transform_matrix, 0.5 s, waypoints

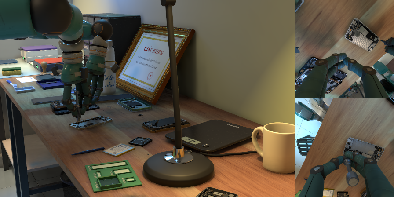R 497 -105 60, 1 0 -100, 81 59 0, 3, tips 0 -10 144, 12 8 146, -12 12 145. L 581 20 57, -28 -12 -95, -70 -65 29, 0, tips 0 4 145, 12 -4 146, -12 -5 146. Base. Camera 172 -1256 391, 43 87 -25, 90 -45 -2
right matrix: -0.589 0.808 0.007 0.497 0.808 0.589 -0.003 -0.105 -0.006 0.004 -1.000 0.060; gripper: 0.003; thumb: 0.000 -0.010 0.144; index: 0.012 0.008 0.146; middle: -0.012 0.012 0.145
left matrix: 0.658 -0.698 -0.283 0.581 -0.746 -0.654 -0.124 0.020 -0.099 0.292 -0.951 0.057; gripper: 0.000; thumb: 0.000 0.004 0.145; index: 0.012 -0.004 0.146; middle: -0.012 -0.005 0.146
base: 0.000 0.000 0.000

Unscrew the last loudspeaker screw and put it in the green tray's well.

right matrix: -0.997 -0.078 0.002 0.497 -0.078 0.997 -0.001 -0.110 -0.002 -0.001 -1.000 0.058; gripper: 0.000; thumb: 0.000 0.009 0.134; index: 0.012 -0.001 0.142; middle: -0.012 -0.009 0.135
left matrix: 0.658 -0.697 -0.283 0.581 -0.746 -0.654 -0.123 0.020 -0.099 0.292 -0.951 0.057; thumb: 0.000 0.003 0.144; index: 0.012 -0.003 0.146; middle: -0.012 -0.004 0.145
base: 0.001 0.000 0.000
